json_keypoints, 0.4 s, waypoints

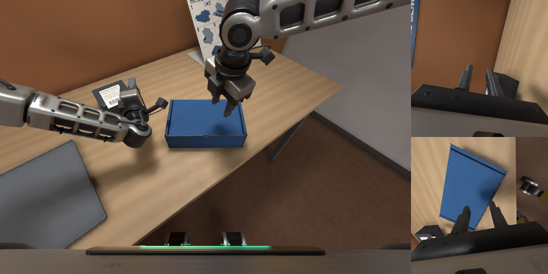R 429 -44 174, 16 6 -99, -79 -59 -16, 42. L 559 241 139, 96 28 0, 0 0 -100, 30. Base. Head 0 55. Camera 112 0 477, 57 0 -82, 0 -100 0
{"right": {"points": [409.6, -50.3, 291.8, 453.0, -25.3, 178.5, 404.2, -62.0, 168.6]}, "left": {"points": [443.9, 206.8, 139.5, 558.9, 240.6, 113.9, 559.1, 240.8, 163.9]}, "base": [0.0, 0.0, 0.000], "head": [0.001, 0.959]}

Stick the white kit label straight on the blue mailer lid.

{"right": {"points": [409.6, -49.9, 291.6, 453.0, -25.2, 178.2, 404.1, -61.8, 168.4]}, "left": {"points": [404.9, 259.4, 136.4, 519.8, 293.6, 111.1, 520.0, 293.5, 161.1]}, "head": [0.001, 0.957]}
